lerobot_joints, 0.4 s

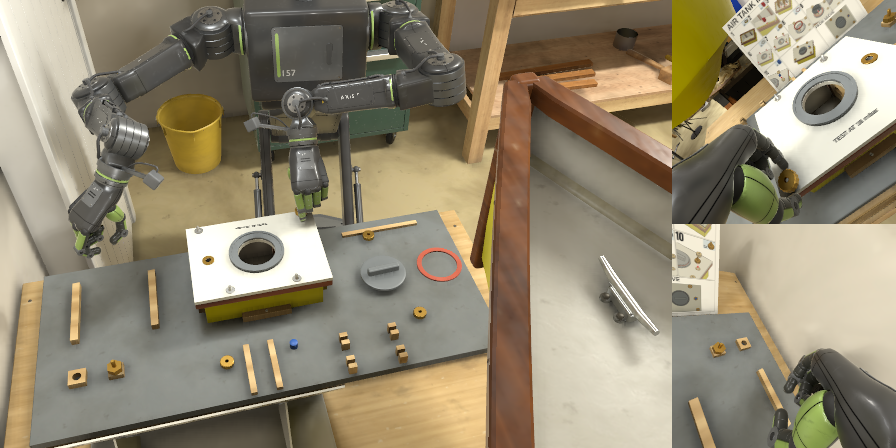R joints 76 52 -59 83 42 -97 68, 587 -417 189, 0 0 -100, 66 -75 0, 10, tips 17 29 107, 17 65 108, 6 43 74, -10 40 66, -21 39 59. L joints 99 10 -100 108 58 -88 106, 448 -43 133, 1 -1 -100, -100 -8 -1, 19, tips 15 -23 124, 15 -70 125, 6 -43 74, -10 -41 66, -22 -39 60. Torso joints 377. Base. Camera 1475 -74 1095, -71 7 -70, 10 100 1
{"right_j1.pos": 76.3, "right_j2.pos": 51.5, "right_j3.pos": -58.8, "right_j4.pos": 83.0, "right_j5.pos": 42.5, "right_j6.pos": -96.7, "right_j7.pos": 67.8, "right_grip.pos": 10, "right_thumb_x.pos": 17.3, "right_thumb_y.pos": 29.2, "right_thumb_z.pos": 106.7, "right_index_x.pos": 17.5, "right_index_y.pos": 64.9, "right_index_z.pos": 108.1, "right_middle_x.pos": 6.3, "right_middle_y.pos": 43.3, "right_middle_z.pos": 73.8, "right_ring_x.pos": -9.7, "right_ring_y.pos": 40.2, "right_ring_z.pos": 66.1, "right_little_x.pos": -21.2, "right_little_y.pos": 39.2, "right_little_z.pos": 59.5, "left_j1.pos": 98.8, "left_j2.pos": 10.3, "left_j3.pos": -100.0, "left_j4.pos": 108.5, "left_j5.pos": 58.4, "left_j6.pos": -87.8, "left_j7.pos": 106.1, "left_grip.pos": 20, "left_thumb_x.pos": 15.3, "left_thumb_y.pos": -23.0, "left_thumb_z.pos": 124.4, "left_index_x.pos": 15.2, "left_index_y.pos": -70.2, "left_index_z.pos": 125.4, "left_middle_x.pos": 6.5, "left_middle_y.pos": -43.4, "left_middle_z.pos": 73.8, "left_ring_x.pos": -10.2, "left_ring_y.pos": -40.6, "left_ring_z.pos": 65.7, "left_little_x.pos": -21.7, "left_little_y.pos": -39.4, "left_little_z.pos": 59.6, "t1.pos": 376.9, "forward.pos": 0.0, "left.pos": 0.0, "turn_left.pos": 0.0}

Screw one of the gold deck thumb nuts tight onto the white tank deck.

{"right_j1.pos": 76.4, "right_j2.pos": 51.4, "right_j3.pos": -58.9, "right_j4.pos": 83.0, "right_j5.pos": 42.4, "right_j6.pos": -96.8, "right_j7.pos": 67.9, "right_grip.pos": 10, "right_thumb_x.pos": 17.2, "right_thumb_y.pos": 29.2, "right_thumb_z.pos": 106.7, "right_index_x.pos": 17.6, "right_index_y.pos": 65.4, "right_index_z.pos": 108.0, "right_middle_x.pos": 6.2, "right_middle_y.pos": 43.4, "right_middle_z.pos": 74.1, "right_ring_x.pos": -9.7, "right_ring_y.pos": 40.3, "right_ring_z.pos": 66.0, "right_little_x.pos": -20.9, "right_little_y.pos": 39.2, "right_little_z.pos": 59.2, "left_j1.pos": 95.8, "left_j2.pos": -3.9, "left_j3.pos": -97.4, "left_j4.pos": 88.5, "left_j5.pos": 72.3, "left_j6.pos": -112.0, "left_j7.pos": 141.2, "left_grip.pos": 12, "left_thumb_x.pos": 15.3, "left_thumb_y.pos": -28.0, "left_thumb_z.pos": 124.3, "left_index_x.pos": 15.2, "left_index_y.pos": -65.2, "left_index_z.pos": 125.4, "left_middle_x.pos": 6.4, "left_middle_y.pos": -43.3, "left_middle_z.pos": 73.1, "left_ring_x.pos": -10.2, "left_ring_y.pos": -40.5, "left_ring_z.pos": 65.4, "left_little_x.pos": -21.5, "left_little_y.pos": -39.5, "left_little_z.pos": 59.7, "t1.pos": 376.8, "forward.pos": 0.0, "left.pos": 0.0, "turn_left.pos": 0.0}
